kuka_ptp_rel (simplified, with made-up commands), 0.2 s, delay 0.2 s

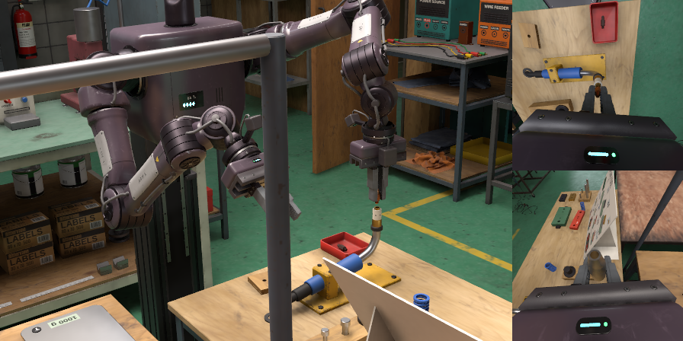R joints 30 8 -4 106 -50 -76 -128, 658 -160 276, 80 9 -59, 10 -99 0, 25. L joints 115 26 -120 84 -73 23 134, 555 163 198, 0 0 -100, 19 98 0, 10. Torso joints 756. Base. Camera 1532 -836 756, -77 54 -34, 59 81 -4

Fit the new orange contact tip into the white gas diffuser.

R: GRIP(0.0)
L: PTP_REL {A1 -0.52, A2 -0.21, A3 -0.18, A4 -0.25, A5 0.24, A6 -0.12, A7 -0.52}
L: GRIP(0.0)
